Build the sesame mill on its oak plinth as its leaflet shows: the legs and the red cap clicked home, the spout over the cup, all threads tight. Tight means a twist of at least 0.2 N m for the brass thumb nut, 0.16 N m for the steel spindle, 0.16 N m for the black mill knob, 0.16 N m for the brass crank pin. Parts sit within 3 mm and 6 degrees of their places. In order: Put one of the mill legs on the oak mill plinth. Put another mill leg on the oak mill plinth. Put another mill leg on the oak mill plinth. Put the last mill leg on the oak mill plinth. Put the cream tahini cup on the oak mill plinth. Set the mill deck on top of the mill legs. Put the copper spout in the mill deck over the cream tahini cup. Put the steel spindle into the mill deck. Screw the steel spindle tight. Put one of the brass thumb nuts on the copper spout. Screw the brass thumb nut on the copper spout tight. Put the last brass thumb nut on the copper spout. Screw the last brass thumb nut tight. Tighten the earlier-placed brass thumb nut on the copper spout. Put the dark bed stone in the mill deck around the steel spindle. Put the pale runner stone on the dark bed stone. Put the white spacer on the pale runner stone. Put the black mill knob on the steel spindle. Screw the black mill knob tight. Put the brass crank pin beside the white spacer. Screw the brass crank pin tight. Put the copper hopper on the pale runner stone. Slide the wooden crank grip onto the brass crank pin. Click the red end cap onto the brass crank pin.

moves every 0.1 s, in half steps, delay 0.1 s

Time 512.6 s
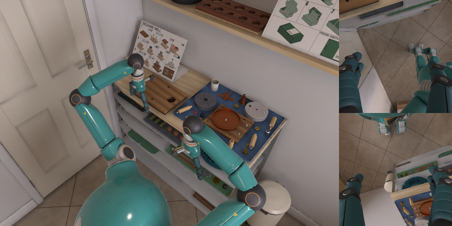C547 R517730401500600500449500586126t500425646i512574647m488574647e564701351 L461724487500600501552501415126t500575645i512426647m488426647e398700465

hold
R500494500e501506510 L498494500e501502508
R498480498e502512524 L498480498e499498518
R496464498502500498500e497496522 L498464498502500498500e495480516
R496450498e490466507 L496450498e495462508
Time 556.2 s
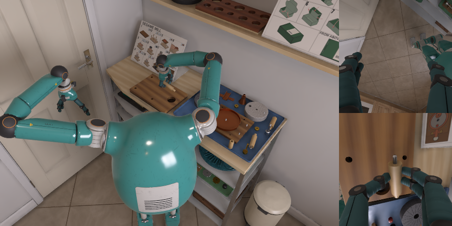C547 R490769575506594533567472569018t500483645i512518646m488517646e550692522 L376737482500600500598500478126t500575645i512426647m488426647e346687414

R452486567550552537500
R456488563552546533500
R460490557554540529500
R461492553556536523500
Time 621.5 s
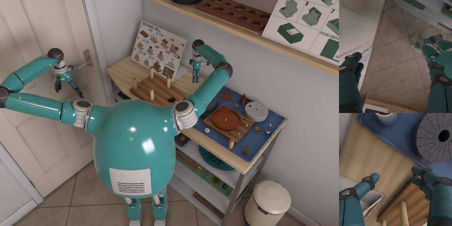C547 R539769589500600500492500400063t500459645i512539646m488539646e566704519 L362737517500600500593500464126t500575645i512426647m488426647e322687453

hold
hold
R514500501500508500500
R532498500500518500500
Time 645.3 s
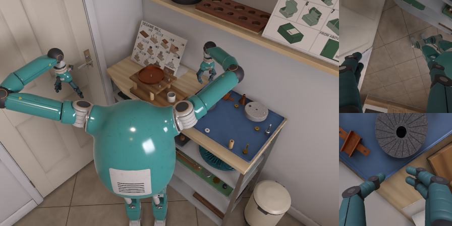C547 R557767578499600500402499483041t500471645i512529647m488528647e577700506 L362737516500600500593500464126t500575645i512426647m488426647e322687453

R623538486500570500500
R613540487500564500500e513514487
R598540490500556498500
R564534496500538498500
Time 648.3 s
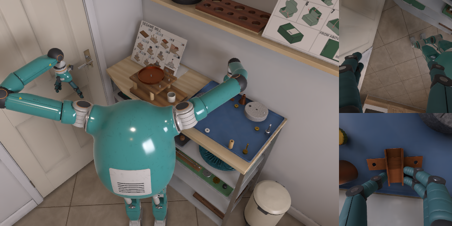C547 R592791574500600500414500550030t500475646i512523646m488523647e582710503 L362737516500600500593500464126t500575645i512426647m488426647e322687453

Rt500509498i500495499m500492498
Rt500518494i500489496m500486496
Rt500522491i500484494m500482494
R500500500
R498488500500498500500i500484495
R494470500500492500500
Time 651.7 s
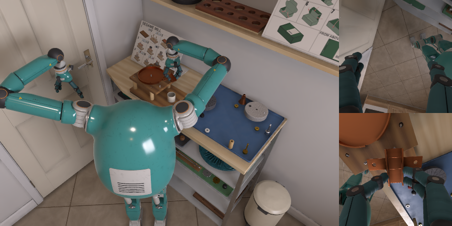C547 R500749564501600500586499551026t500478645i512521646m488521646e560695521 L362737517500600500593500464126t500575645i512426647m488426647e322687454

R474528496500464502500
R490524499500484500500
R498514498
R498504500500498500500
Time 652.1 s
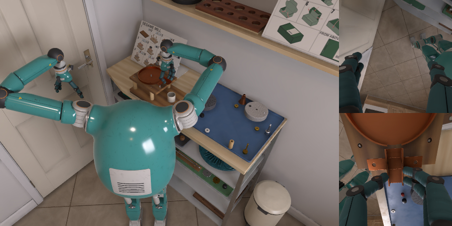C547 R493754563500600500567500574026t500478645i512521646m488521646e557698524 L362737517500600500593500464126t500575645i512426647m488426647e322687454

hold
hold
hold
R502502500502500500500
R502504502
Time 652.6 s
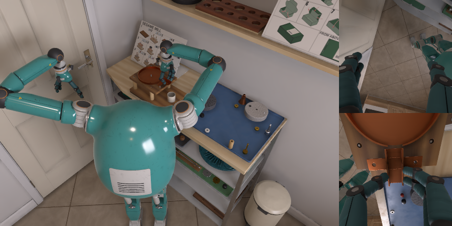C547 R493755563501600500567500575026t500478645i512521646m488521646e557699524 L362737516500600500593500464126t500575645i512426647m488426647e322687453

R502508502504500500500
R500510502
R500510500m500482494
R500510500
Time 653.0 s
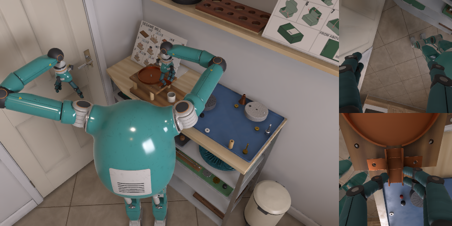C547 R493756563501600502566498575026t500478645i512521646m488521646e557699524 L362737516500600500593500464126t500575645i512426647m488426647e322687453

R500510500
R500510500
R500510500
R500510498
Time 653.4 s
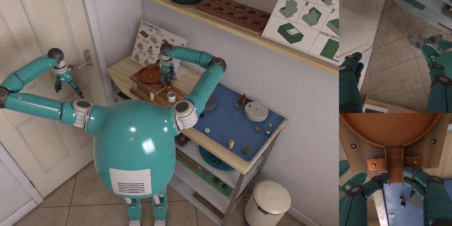C547 R493759564501600502566498575026t500478645i512521646m488521646e557700524 L362737516500600500593500464126t500575645i512426647m488426647e322687453

R500508498
R500506500
hold
R500502500
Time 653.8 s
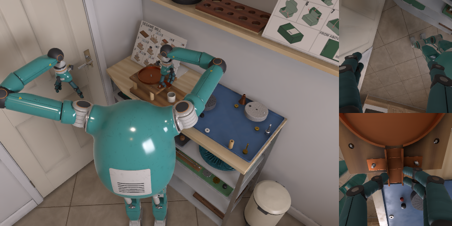C547 R493761563501600502566498575026t500478645i512521646m488521646e558701524 L362737516500600500593500464126t500575645i512426647m488426647e322687453

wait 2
Rt500510497i500492498m500491497
R500500500t500499500i500499500m500499500
R500498500t500498500i500501500m500501500
R500494500t500498500i500503500m500503500
R500482500t500497500i500504500m500504500
R504470500500502500500m500503500
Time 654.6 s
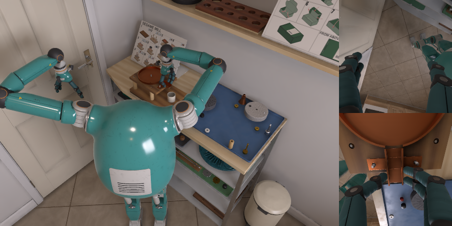C547 R493760563501600502566498575031t500475645i512524646m488524647e558701524 L362737517500600500593500464126t500575645i512426647m488426647e322687454

R517456491500512500500i500502500
R539448481500526500500t500499500m500501500
R568460468500546500500t500499500i500501500m500501500e553470451
R591482456500562500500e572478431
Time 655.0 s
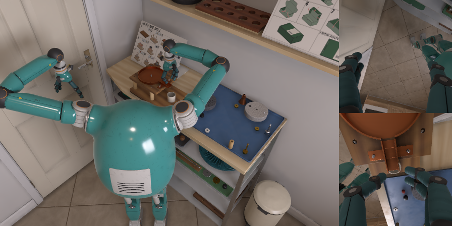C547 R499750561501600502576498565036t500473645i512526646m488526647e561697521 L362737517500600500593500464126t500575645i512426647m488426647e322687453

R605500447498572500500e579490419
R609508447498574500500e576496411
R609514447498574500500e570498405
R609514447500576500500e560496400
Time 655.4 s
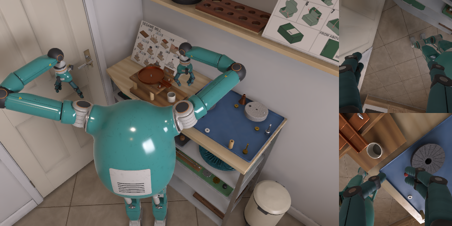C547 R521751550501600501598499518037t500473645i512527647m488527647e577694504 L362737516500600500593500464126t500575645i512426647m488426647e322687453

R609512447500576500500
R609510447500574500500
R609512447498574500500
R609512447498576500500
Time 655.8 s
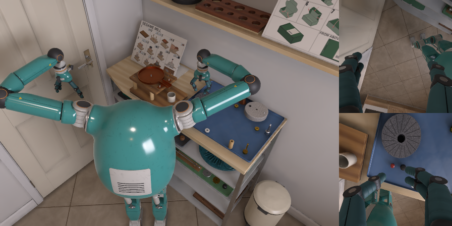C547 R545753538501600501593499462037t500472645i512527647m488527647e589694481 L362737516500600500593500464126t500575645i512426647m488426647e322687453

R609512447498576500500
R609512447500574500500
R609512447500574500500
R609512447500574498500
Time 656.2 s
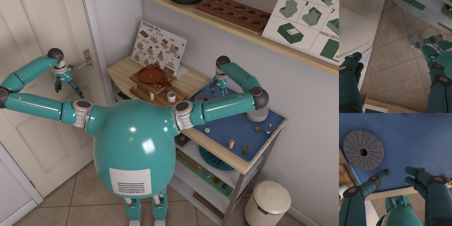C547 R568756527500600500558500419037t500472645i512527647m488527647e592693459 L362737516500600500593500464126t500575645i512426647m488426647e322687453

R609512447500574498500
R609512447500576500500e490500439
R609512449500576500500e491502448
R609512447500574500500e489498461
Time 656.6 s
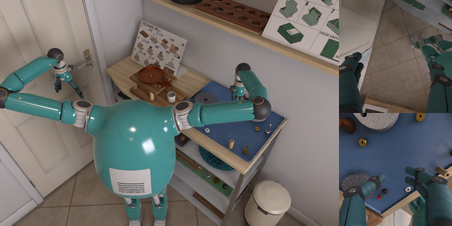C547 R591759515499600500505500400037t500472645i512527647m488527647e590692442 L362737516500600500593500464126t500575645i512426647m488426647e322687453

R611514447500574498500e490494469
R609512447500574498500e493496478
R609512447500574498500e497498488
R609514447500574498500
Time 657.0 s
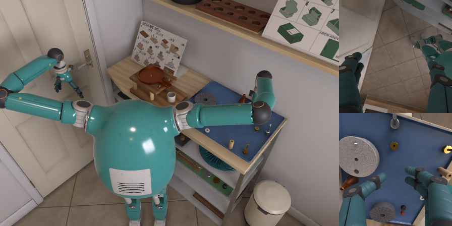C547 R615762504499600500452499412037t500472645i512527647m488527647e588691435 L362737516500600500593500464126t500575645i512426647m488426647e322687453

R599516452500568500500
R586520458500558500500
R558518472500540498500
R531516484500522498500
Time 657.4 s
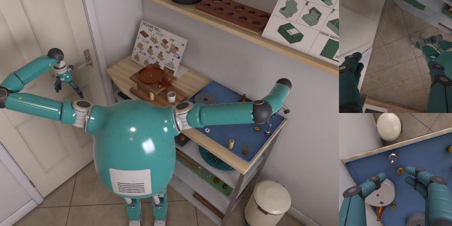C547 R635765494499600500417499444037t500472645i512527647m488527647e589691437 L362737516500600500593500464126t500575645i512426647m488426647e322687454

R512510495500508498500
hold
hold
hold
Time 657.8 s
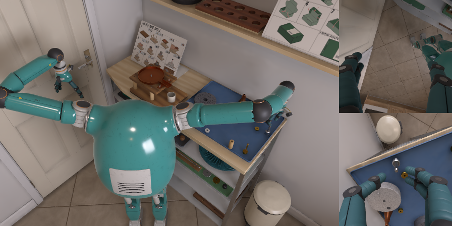C547 R638767493500600500414500449037t500472645i512527647m488527647e589692438 L362737516500600500593500464126t500575645i512426647m488426647e322687453

R500512500t500501500i500499500m500498500
R500530500t500507499i500495499m500494499
R498552500t500502500i500498500m500498500
R500570500t500508498i500493498m500494498
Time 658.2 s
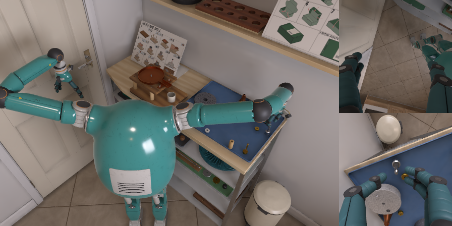C547 R638771493500600500414500449032t500475645i512525646m488524646e589692439 L362737516500600500593500464126t500575645i512426647m488426647e322687453

R500580500t500498501i500501501m500502501e510516523
R500578500t500497501e510518525
R500558502i500503501m500503501
R500536500
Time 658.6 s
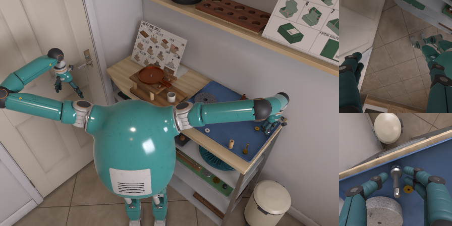C547 R637788493500600500414500449032t500475645i512524647m488524647e591695444 L362737516500600500593500464126t500575645i512426647m488426647e322687454

R500518500
hold
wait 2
Rt500505500i500495500m500495500
hold
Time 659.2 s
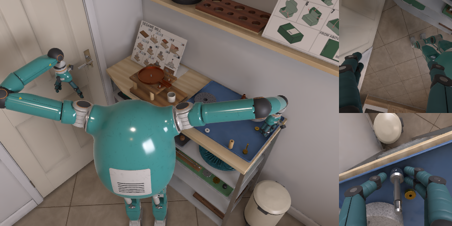C547 R638791493500600500414500449034t500474646i512525647m488525647e592695446 L362737516500600500593500464126t500575645i512426647m488426647e322687453

Rt500505500i500495500m500495500
Rt500505500i500495500m500495500
Rt500505500i500495500m500495500
Rt500505500i500495500m500495500
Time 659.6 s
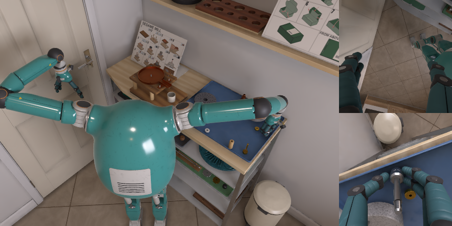C547 R638791493500600500414500449023t500479646i512520647m488519647e592695446 L362737516500600500593500464126t500575645i512426647m488426647e322687453

Rt500503500i500500499m500494500
R500500500t500504499i500497499m500497499
Rt500509496i500492497m500493497
Rt500514494i500489496m500490495
R500492500t500511495i500491497m500492496
R500478500t500511496m500492497
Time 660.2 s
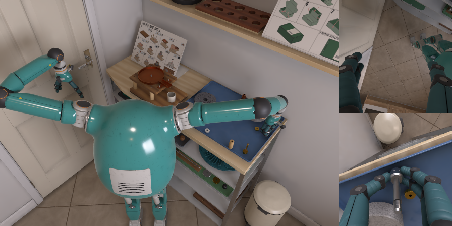C547 R638791493500600500414500449017t500483645i512517646m488516647e592695446 L362737516500600500593500464126t500575645i512426647m488426647e322687453

R488464505500490500500
R467450516500476500500i500491497m500491497
R440448534500454500500t500512495i500490497
R415458548500432500500t500513495i500489497m500489497
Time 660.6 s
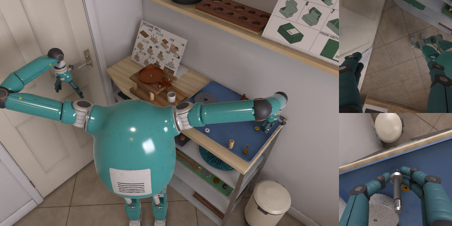C547 R634784494500600500418500442017t500483645i512517646m488516646e591694442 L362737516500600500593500464126t500575645i512426647m488426647e322687453

R395470557500420500500t500515494i500488496m500488496e497500486
R390474561500414500500e502504498
R388474563500412502500e505504512
R388474561498412502500e508504526
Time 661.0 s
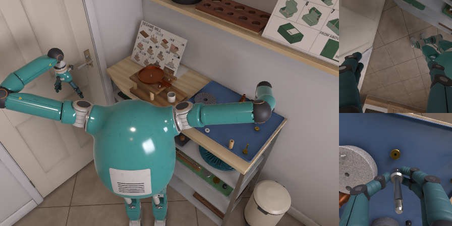C547 R614776506501600500462501408016t500483645i512517647m488516647e590693439 L362737516500600500593500464126t500575645i512426647m488426647e322687453

R386474561498412500500
R386474561500412500500
R388476561500412502500
R388474561500412502500
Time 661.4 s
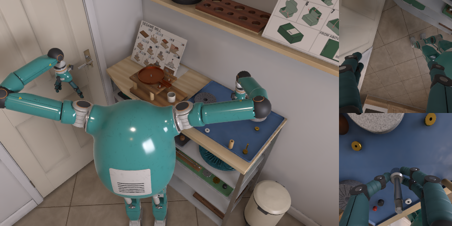C547 R589771519501600500526500404016t500483645i512517647m488516647e591693447 L362737516500600500593500464126t500575645i512426647m488426647e322687454

R388474561500412502500
R388474561500414502500
R388474561500414502500
R388474561500412500500
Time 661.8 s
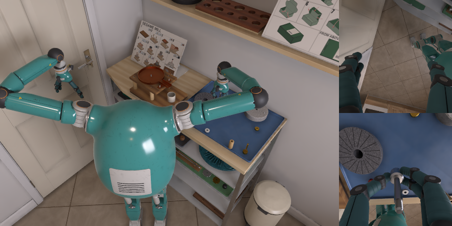C547 R565765532500600500580500440016t500483645i512517647m488516647e592694463 L362737516500600500593500464126t500575645i512426647m488426647e322687454

R388474561500412500500e473498610
R388474561500412500500e461492611
R388472561500412502500e453492607
R388474559500412502500
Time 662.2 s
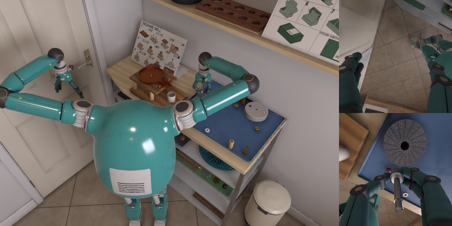C547 R541760545501600500600499501016t500483645i512517647m488516647e587694487 L362737516500600500593500464126t500575645i512426647m488426647e322687454

R390474559500412500500
R390474561500412500500
R388474561500412502500
R388474561502412502500e411498582
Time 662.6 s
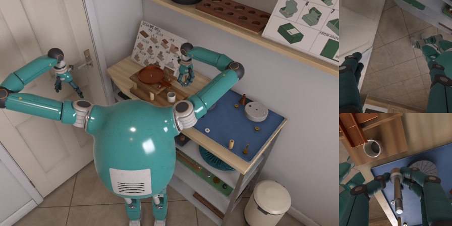C547 R517754558501600500578500562016t500483645i512517647m488516647e573694509 L362737516500600500593500464126t500575645i512426647m488426647e322687453

R388476561502412502500e403498574
R390482561502412500500e396504569
R390492561500412500500e390510561
R388498561500412500500
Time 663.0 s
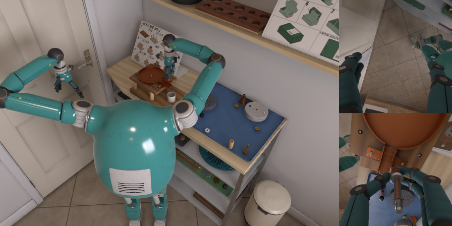C547 R493749572500600500524500597016t500483645i512517647m488516647e552694526 L362737516500600500593500464126t500575645i512426647m488426647e322687453

R397506557502418502500
R415520546502430502500
R442528532502452500500
R469528518502474500500
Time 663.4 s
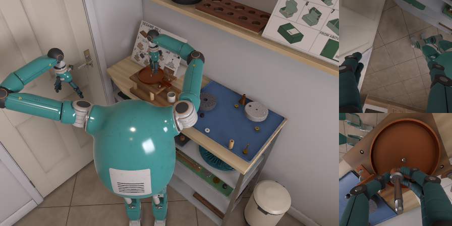C547 R471751583500600499466501594016t500483645i512517647m488516647e528699535 L362737517500600500593500464126t500575645i512426647m488426647e322687454

R491520509
R500510502502498500500
hold
R500500500
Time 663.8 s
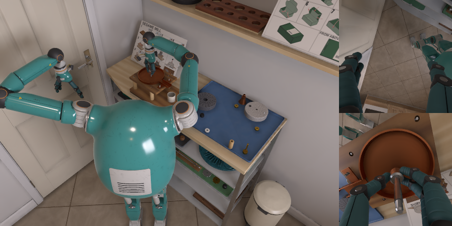C547 R467755586500600500455500589016t500483645i512517647m488516647e523701537 L362737516500600500593500464126t500575645i512426647m488426647e322687453

hold
R500500500500500502500
R502504500500500504500
R502506500502500504500
